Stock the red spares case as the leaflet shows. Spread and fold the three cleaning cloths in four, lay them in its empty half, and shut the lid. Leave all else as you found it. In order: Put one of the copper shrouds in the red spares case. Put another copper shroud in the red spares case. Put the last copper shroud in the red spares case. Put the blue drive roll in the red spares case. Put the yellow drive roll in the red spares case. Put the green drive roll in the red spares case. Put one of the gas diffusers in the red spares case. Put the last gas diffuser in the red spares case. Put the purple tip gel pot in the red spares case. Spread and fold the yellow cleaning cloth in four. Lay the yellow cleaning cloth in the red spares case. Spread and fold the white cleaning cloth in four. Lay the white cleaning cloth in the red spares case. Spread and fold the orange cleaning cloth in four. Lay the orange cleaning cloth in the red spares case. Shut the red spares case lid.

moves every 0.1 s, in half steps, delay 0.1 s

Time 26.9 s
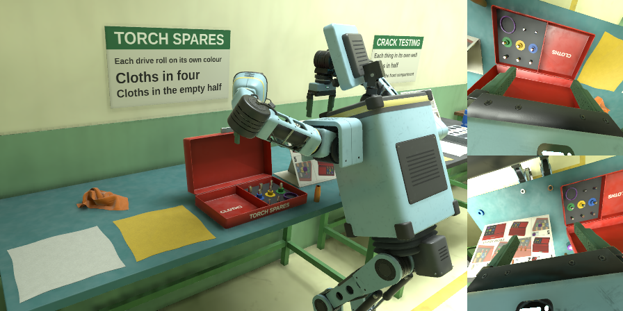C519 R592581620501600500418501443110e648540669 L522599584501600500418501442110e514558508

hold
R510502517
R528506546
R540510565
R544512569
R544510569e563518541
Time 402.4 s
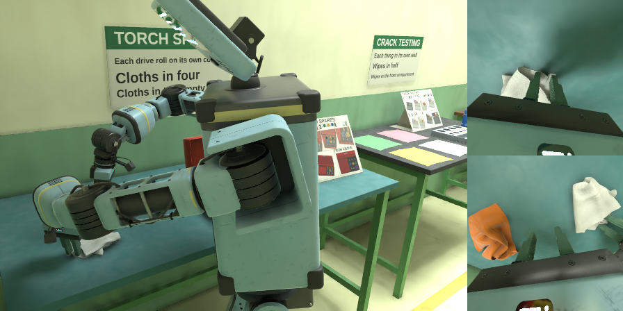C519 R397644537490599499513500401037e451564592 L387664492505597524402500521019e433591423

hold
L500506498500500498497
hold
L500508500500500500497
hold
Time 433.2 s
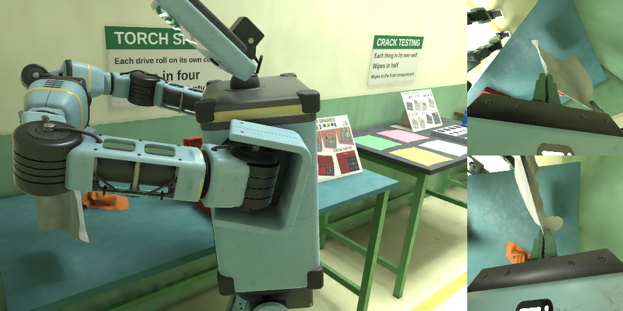C519 R372592507519596481427500432002e431548550 L404590473490597522407483533002e430550388

hold
hold
hold
hold
hold
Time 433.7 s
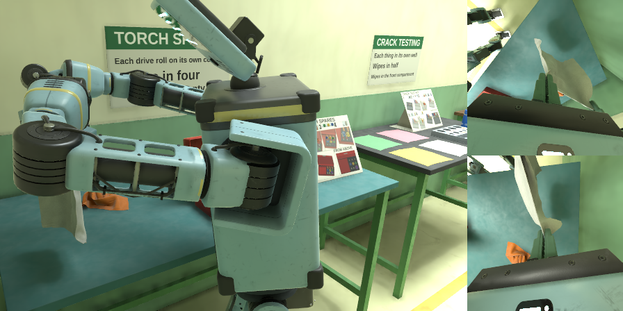C519 R372592507519596481427500432002e431548550 L404590473490597522407483533002e430550388

hold
hold
hold
hold
hold
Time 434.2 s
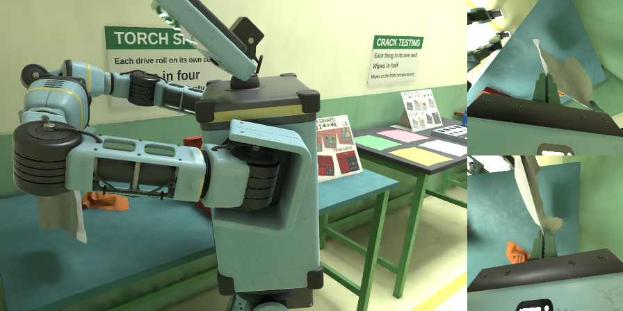C519 R372592507519596481427500432002e431548550 L404590473490597522407483533002e430550388

hold
hold
hold
hold
hold
hold
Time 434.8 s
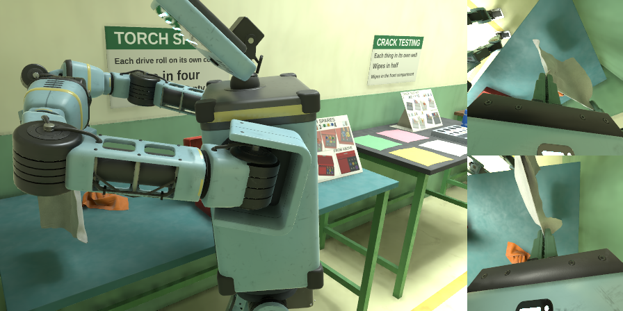C519 R372592507519596481427500432002e431548550 L404590473490597522407483533002e430550388

hold
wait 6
R490516491 L489518487
R479534483498500500500 L475534475
R473544477 L468544470
R474540479500500500500 L470542472
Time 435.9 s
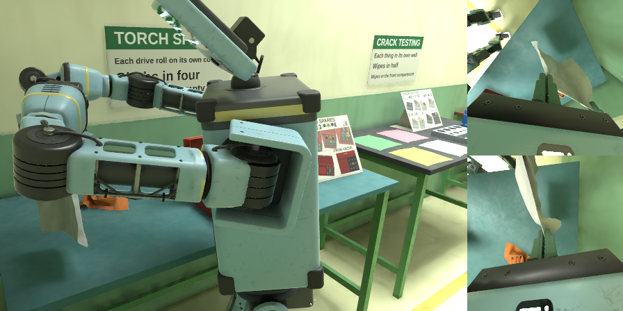C519 R370595506519596480427500432002e430550546 L402594471490597522407483533002e430552386

R486548488501500502500 L483550484500504502500e503520488
R498554500503500505500 L499556496498508501500e499520494
R517546514505500505500 L519544515498510501500
R535532527505500503500 L537532527498510501500
R545520534503500503500 L545522534500508502500
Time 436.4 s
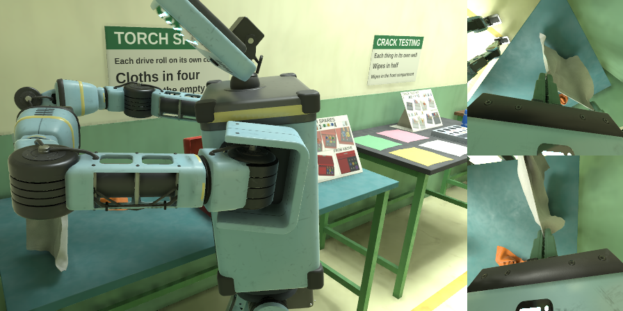C519 R367607503517597481427500431002e429556545 L398606467490597522409483536002e430558384

R550522533501500502500 L550524533500508500500
R550526531501500502500 L548526532500506500500
R548524532 L548524532500506502500
R550532533502500500500e527502560 L551532535500506502500
R553546535504500501500 L555546536498506500500
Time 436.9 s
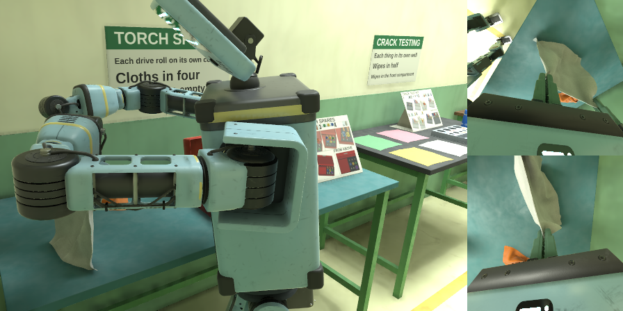C519 R381615512514598484427499432002e435558567 L412614476490597522412481543002e429561388

R557554536503500503500 L557556536498506500500
R559560539 L557558538500506500500
R555560538501500502500 L557560538500506502500
R551568535 L553568535500506502500
R549572534504500501500 L549572534500506500500
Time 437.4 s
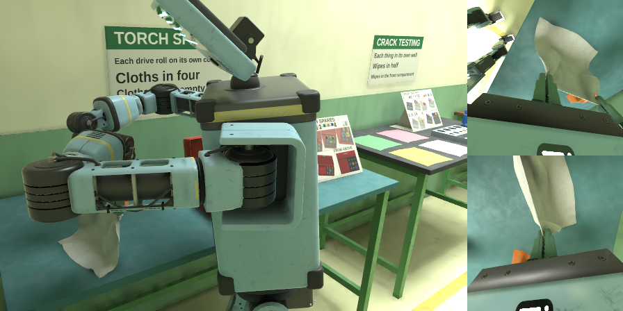C519 R396629522512598487427500432002e444562582 L427628486491597521414481548002e427568398

R547576534504500501500 L549574534500506500500e502542544
R537558525501500502500 L537558527500504502500e504530536
R520528513 L520528513e502514517
L503504503500502500500
hold
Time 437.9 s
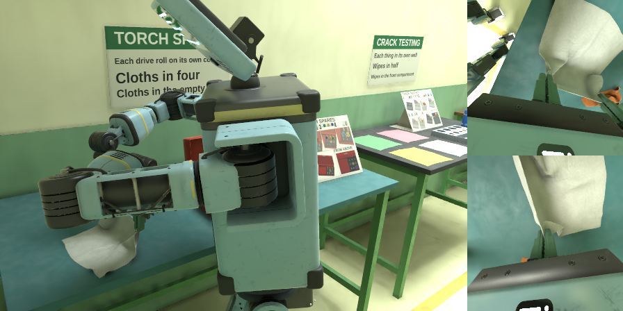C519 R407645529510599489427500432002e450568590 L438643494490597521417481552002e428577407

hold
L500500500
R501502502 L502504500
R510524511502500500500 L513524507500502500500
R522546520503500503500 L525546516500504502500
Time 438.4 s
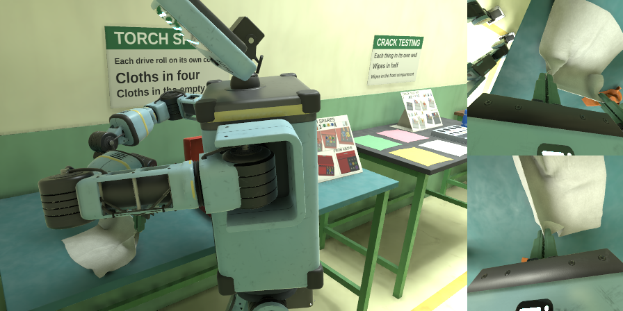C519 R407645529510599489427500432002e450568590 L438644494491597521417481552002e428577407

R529558523503500503500 L531558524500504502500
R529556525e515516514 L531558524500504502500
R524556520501500502500 L526556519500504500500
R517550514 L520550511e518554512
R511530507 L511530505e516544502
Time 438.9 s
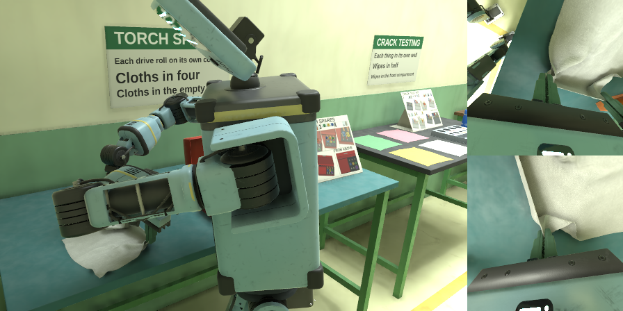C519 R413657534509599491427500432002e454573594 L444657498491597521419480555002e430587415

R503510503 L504510501
hold
hold
hold
hold
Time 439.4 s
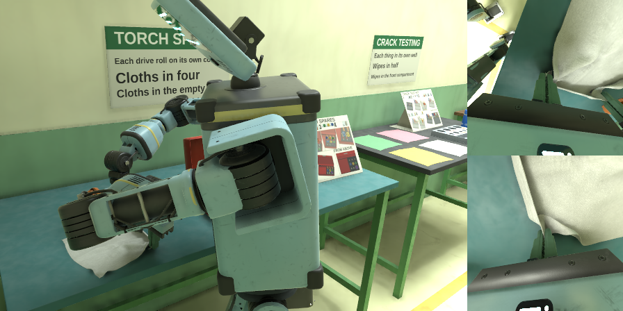C519 R415663536508599491427500432002e455574594 L446662500491597522419480555002e432592415

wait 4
R502500500 L500500502
R507498506 L506500508498506501500
R514498512502500500500 L516500512498512501500
R517498516503500503500 L519500515497514503500
R519498517503500503500 L519500515497514503500
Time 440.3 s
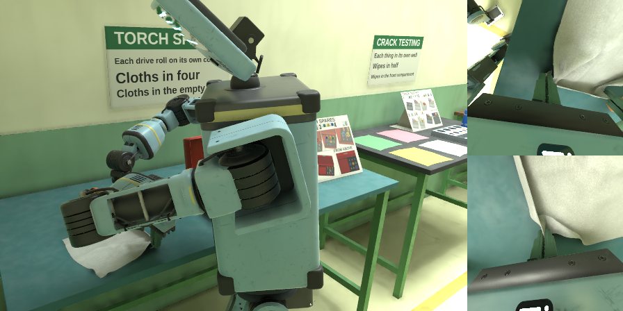C519 R416662537508599492427500432002e456574595 L448662501491597521422480559002e432592417

R519498515503500503500 L517500516498514501500
R517500514503500503500 L517502516498514501500
R517500514503500503500 L517502514500514502500
R515500516503500503500 L517502514500512502500
R510500509 L510502509500508502500
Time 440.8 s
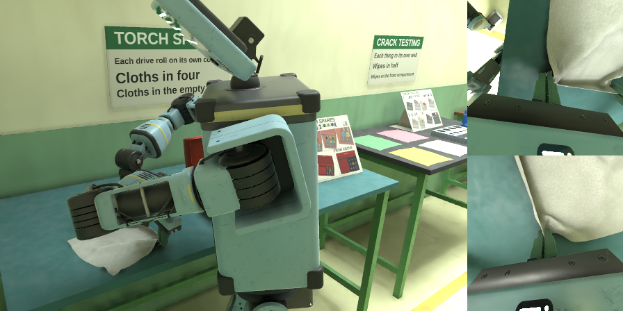C519 R422662541505600495427500432002e460573599 L453662505492598520431480570002e433592423

R503500503
L500500500
hold
R500500500500500500540 L500500500500500500540
R500500500500500500540 L502500500500500500540
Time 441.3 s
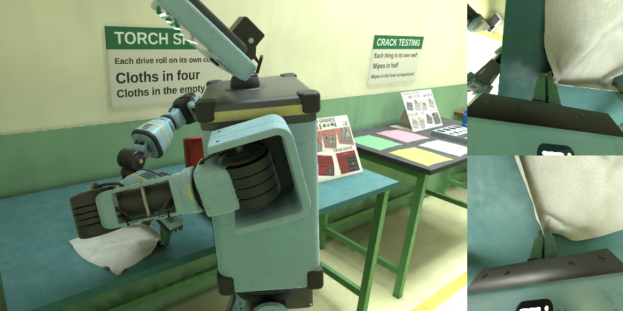C519 R422662542504600496427500432002e461573600 L454662506492598520433479571002e434592424

R501500502500500500537 L502500500500500500540
R501498502 L502498500
R501498502 L504496501
R501490504 L509488498
R502484509 L513478497
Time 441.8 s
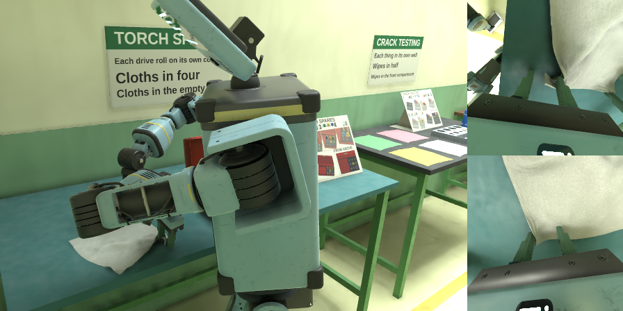C519 R423662543504600496427500432044e462573600 L455662506492598520433479571044e434592424

R504476511 L514472495
R501474513 L512472495498502500500
R496472509 L501472486492510498500
R489472504 L493470478488520497500e487462493
R478470497499502498500 L484470472486526497500e486458490
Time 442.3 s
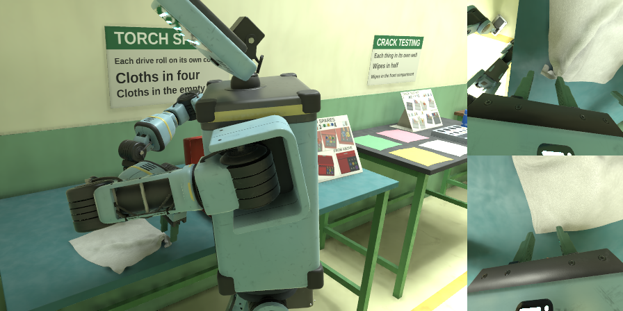C519 R423655545504600496427500432044e465570603 L457654504493598517437482575044e432589424

R469468491499504498500 L484470472484526496500
R466466488499504498500 L484470473484526496500
R466466488497504497500 L484468473486526497500
R466466488497504497500 L484470473484526496500
R468470488496504499500 L486472474486524497500
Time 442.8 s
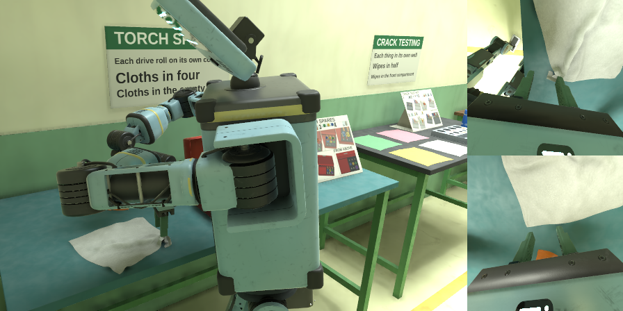C519 R414646543506600493425500434044e461567600 L452646496499600505457495590044e429578422

R481482493e488486491 L492482484492516498500
Re495490497
R500498500 L500500500498500500500
hold
hold
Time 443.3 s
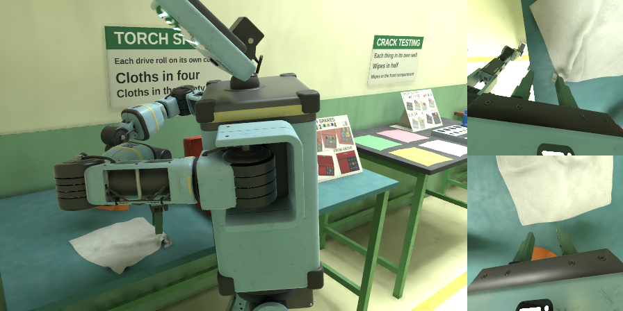C519 R411643541506599492424500436044e458565598 L451643493501600500466500594044e428575421

R491508496500498498500 L500506500499514504500
R481516491499498498500 L500512500500530508500
R478518491497498497500 L500512500500536510500
R480518491497496497500 L500512500500534510500
R480518491497496497500 L500512500500534510500
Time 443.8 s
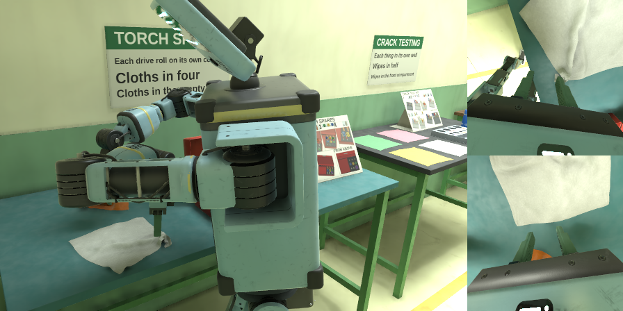C519 R407646540508599491425500434044e456567596 L451645493495600500486499599044e429574422

R480518491497496497500 L500512500500534510500
R478516491497498497500 L500510502500534510500
R480516489497498497500 L500512502498534510500
R489520487497496497500 L494518507498532508500
R497522487 L488522514501528504500
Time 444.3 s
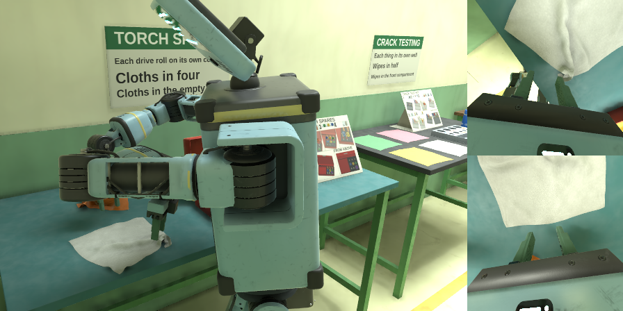C519 R402651537512599488427500432044e451570591 L451648494486599502518500598044e429573424

R499522485499498498500 L486524517501526502500
R501522486499498498500 L484524517501526504500
R501520486498498500500 L484524515501526504500
R501520486498498500500 L486524517501526502500e502502509
R502522484499498498500 L486524517501526502500
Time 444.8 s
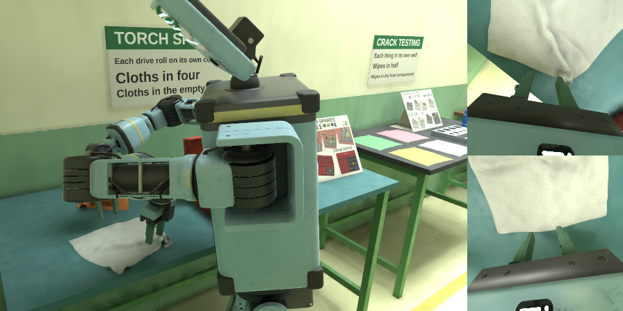C519 R402656534514598486428501431044e448573588 L447654497484599507540500592044e429575426

R501520486499498498500 L486522515501524504500
R500512492 L492514508501516502500
hold
R500500500 L500500500
hold
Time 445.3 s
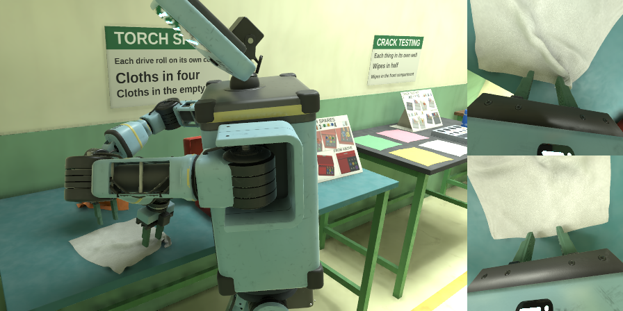C519 R402660531515598486429501430044e447576586 L444659500484598510555500584044e430575428

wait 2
R500510500500500500497 L499510498500500500497
R499520498500500502497 L497520495500502500497
R499524498500502502500 L498524493
R497520497 L499520496500502500500
R498514500 L499512498
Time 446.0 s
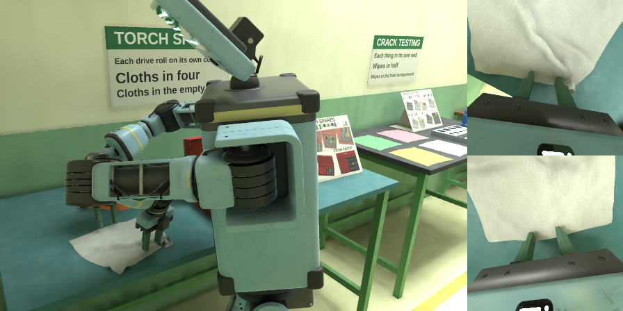C519 R402664531514598485428500430041e447577585 L444663500484598511555500583041e430577427

hold
R500500500
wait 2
R500502500 L500502500
R500504498 L500504500
R500506498 L500506500
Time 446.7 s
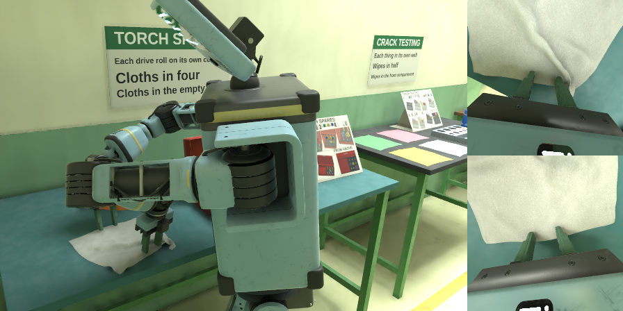C519 R402665531514598485428500430041e447578584 L444664499484598511556500583041e430578427

R500506500 L500506500
R502506500 L498506500
R502508500
L498504500
hold
hold
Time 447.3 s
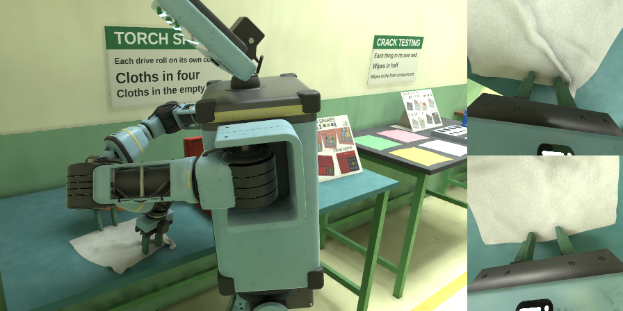C519 R402666530514598486428500430041e446579584 L444665499484598511556500583041e430579427

R500506500498500500497 L498504500498500500497
hold
R500504500500500500497 L498504500500500502497
R500504500500500500497
R500504500498500500497 L498504500500500502497
R500504500
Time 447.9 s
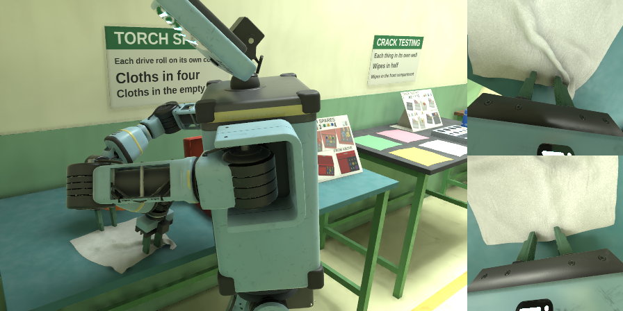C519 R402666530515598486428501430035e446579584 L444665500484598511556499583035e430579427

R500504500500500502497 L498504500498498500497
hold
R500504500500500500497 L499506498498500500497
hold
R500506500500500500497 L499504498500500502497
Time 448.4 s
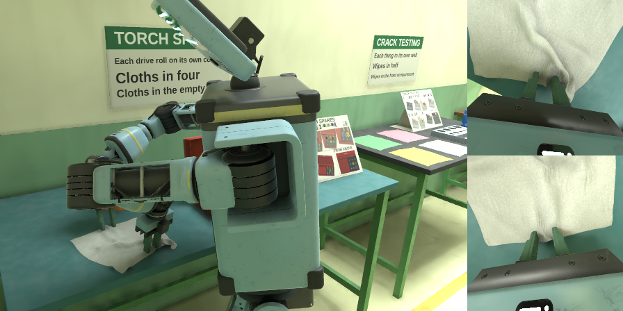C519 R402666530514598485428500430028e446579584 L444665500485598511556500583027e430579427

hold
R500506500498500500497 L499506498498500500497
L498506500498500500500
R500504500500500500497 L498506500500500502497
hold
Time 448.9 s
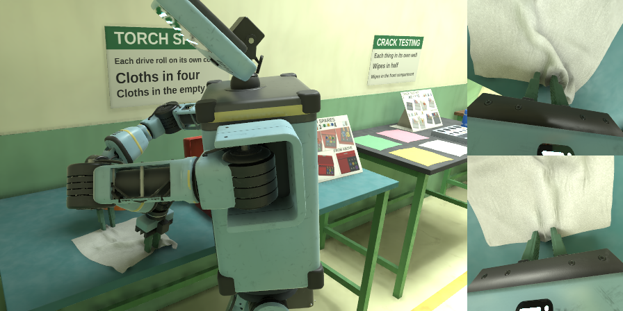C519 R402666530515598485428500430023e446579584 L444665500485598511556500583021e430579427

R500506500500500500497 L497506497498500500497
hold
R500506500500500500497 L499504498498498500497
hold
R500504500500500500497 L499506498500500502497
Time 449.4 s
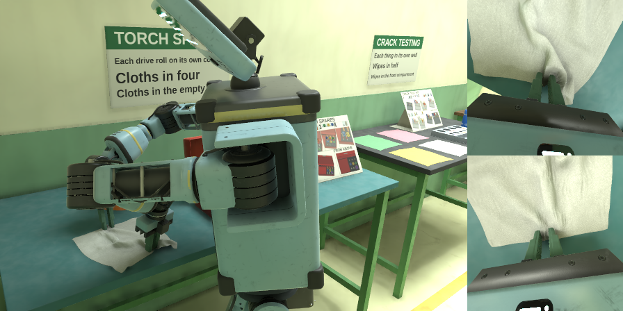C519 R402666530514598485428500430015e446579584 L444665500484598511556500583013e430579427

hold
R500506500500500500497 L499506498500500500497
hold
R500506500500500500497 L499506498498500500497
hold
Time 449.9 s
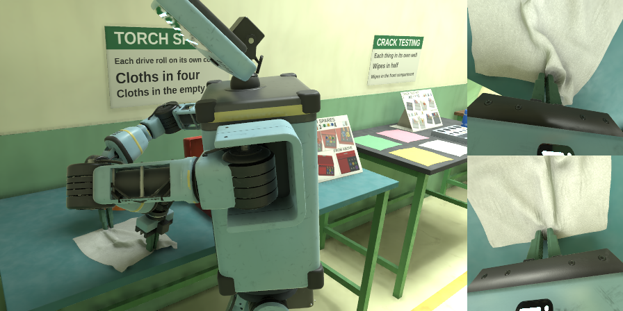C519 R402666530514598485428500430010e446579584 L444665500484598511556499583005e430579427

R500504500498500500497
hold
R500506502
L499504498500500500507
hold
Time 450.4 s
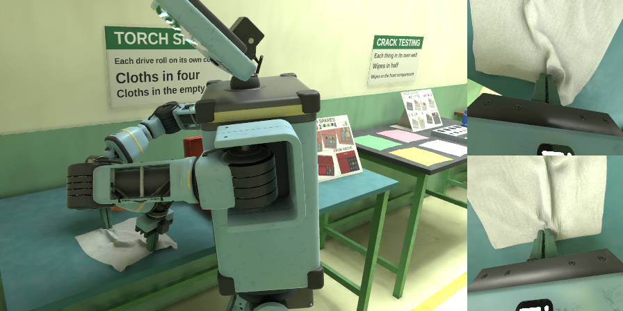C519 R402666530514598485428499430002e447579584 L444665500484598511556500583002e430579427

R501506502502500500507 L498506500
hold
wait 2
R500506500
hold
L498504500
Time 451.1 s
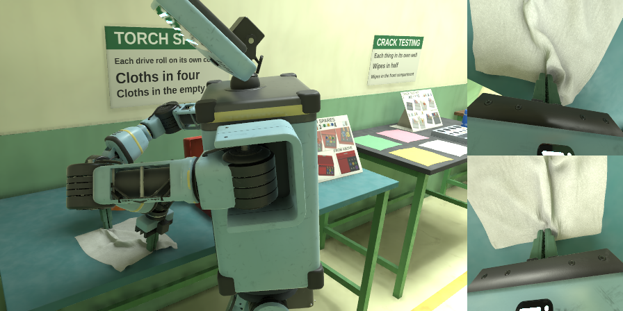C519 R402666530514598485428500430003e446579584 L444665500484598511556500583003e430579427

hold
hold
L498506500
hold
hold
L498504500
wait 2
R500488502500500498504 L501486496498498501504
R500468502 L503466495
R498454501 L505454497
R498452500 L505452495
R493444496500498500500 L498444489500502500500
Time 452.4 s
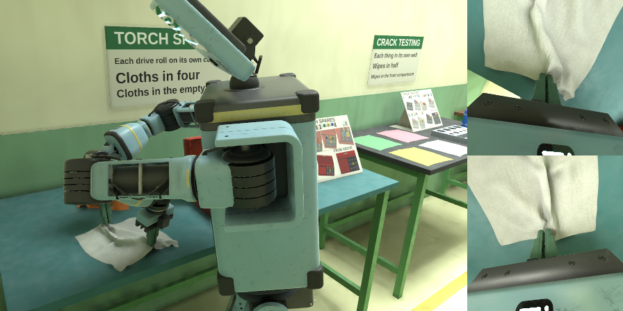C519 R401661530514598486428500430002e447576585 L444660499483598510555501583002e430576426

R486434488502494500500 L489434485
R483428486502492500500 L488428483500502498500e492448473
R483428484502492500500 L488428483500504498500
R483430486501492502500 L488428483
R481434483501492502500 L486434480498502500500
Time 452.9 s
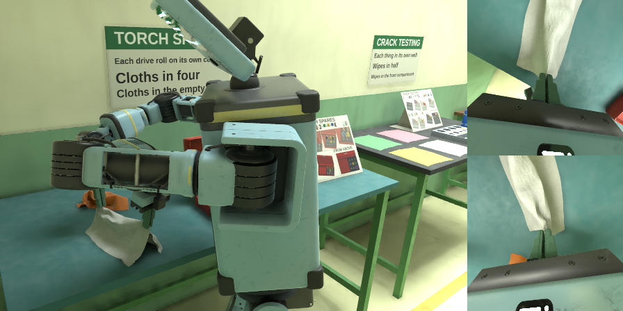C519 R398642528514598487432500427002e445568585 L442641495484598511557500582002e427564420

R468458470498494501500e478478470 L473458469496502501500
R453482458495494503500 L455484456495500503500
R446498450495494505500 L446496452495500505500
R447496448495494505500 L446496450493500504500
R448496451495494505500 L448496451493498504500
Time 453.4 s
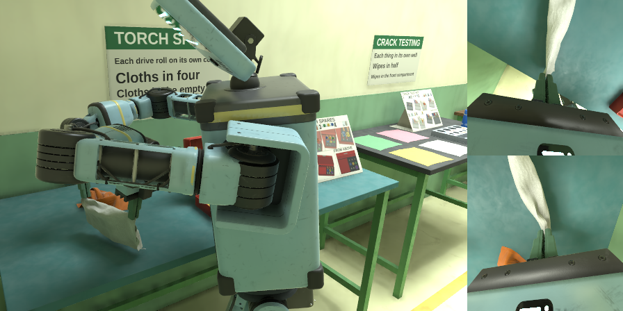C519 R388632519512598486436497423002e439564576 L433631486482598508558504581002e427557409

R448496452495494505500 L448496452493498504500
R446496450494494507500 L448496452493498504500
R446496450494496507500 L448494451493498504500e506484465
R446498450495496505500 L446496450495500505500e506484465
R451496455495494505500 L451496455495500505500
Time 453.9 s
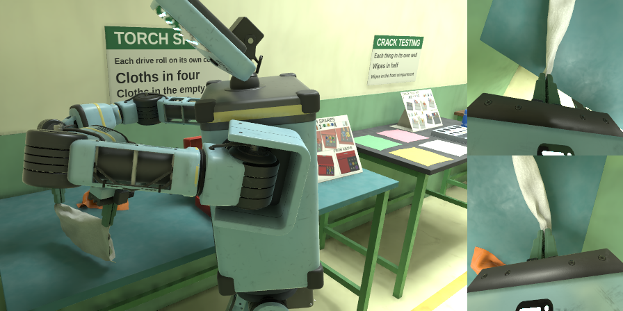C519 R373631505509598481441490420002e432566558 L419629473478598501557511582002e428554399

R472502473 L470498472
R490498491
L500500500
hold
hold
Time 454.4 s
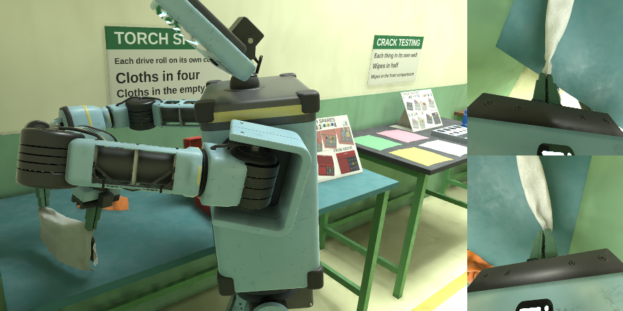C519 R366630499507598479443487419002e429567548 L412629467476597499556514581002e429552394

R499502498498500500500
hold
hold
hold
hold
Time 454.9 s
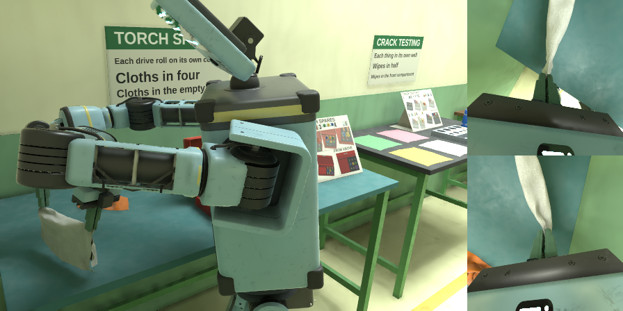C519 R366631499507597478443486419002e429568548 L412629467476597499556514581002e429552394

hold
hold
hold
hold
hold
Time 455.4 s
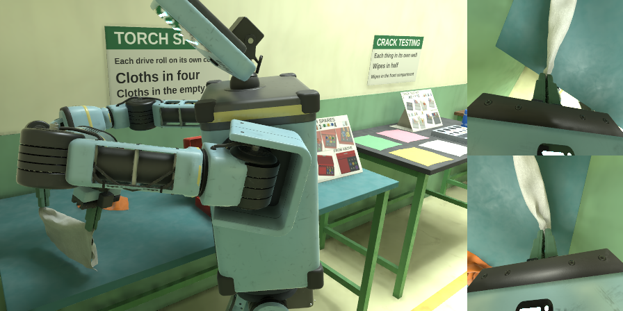C519 R366631499507597478443486419002e429568548 L412629467476597499556514581002e429552394

hold
hold
hold
hold
hold
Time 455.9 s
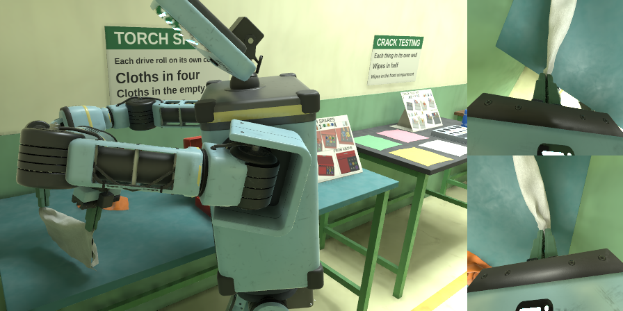C519 R366631499507597478443486419002e429568548 L412629467476597499556514581002e429552394

hold
hold
hold
hold
hold
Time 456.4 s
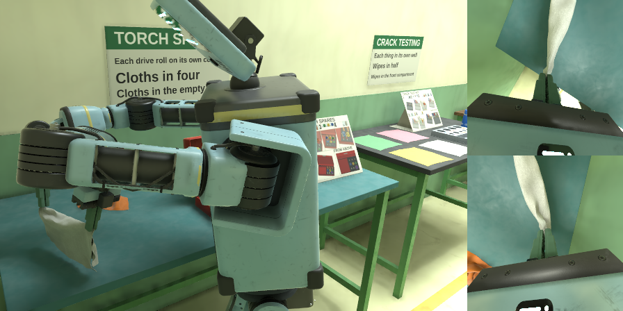C519 R366631499507597478443486419002e429568548 L412629467476597499556514581002e429552394

hold
hold
hold
R492516498501500502500 L495518497
R487534495501500504500 L492538492498502500500
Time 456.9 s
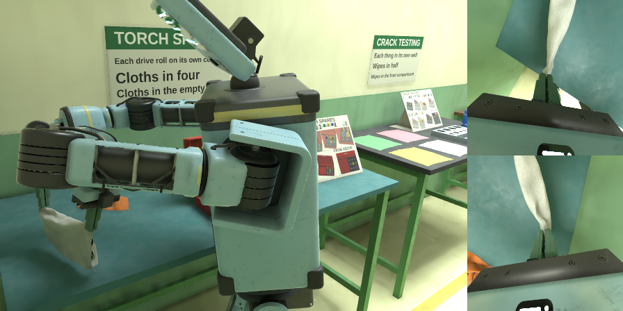C519 R366631499507597478443486419002e429568548 L412629467476597499556514581002e429552394

R484544490501500504500 L488548489498502501500
R485542494501500504500 L489542493
R498532508499500504500 L502534507498498501500
R513524524497500503500 L515524522495498503500
R522514536495500503500 L526514537
